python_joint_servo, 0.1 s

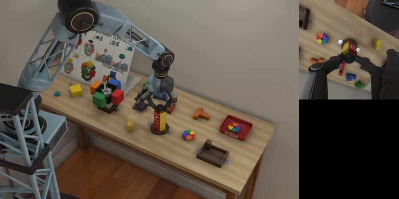R joints 71 27 25 114 -17 42 -137, 433 -455 150, 1 0 -100, -19 98 0, 30, tips 0 -27 175, 30 113 167, 0 26 178, -30 113 167. Torso joints 473. Camera -988 -895 1475, 71 25 -66, 33 -94 0
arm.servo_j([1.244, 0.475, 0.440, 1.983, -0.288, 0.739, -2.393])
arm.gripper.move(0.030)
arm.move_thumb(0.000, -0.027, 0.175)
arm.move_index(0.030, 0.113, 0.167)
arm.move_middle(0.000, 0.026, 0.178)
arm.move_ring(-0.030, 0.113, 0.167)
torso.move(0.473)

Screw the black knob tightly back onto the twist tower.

arm.servo_j([1.158, 0.460, 0.332, 1.979, -0.207, 0.736, -2.020])
arm.gripper.move(0.014)
arm.move_thumb(0.000, -0.012, 0.170)
arm.move_index(0.030, 0.105, 0.172)
arm.move_middle(0.000, 0.001, 0.169)
arm.move_ring(-0.030, 0.105, 0.172)
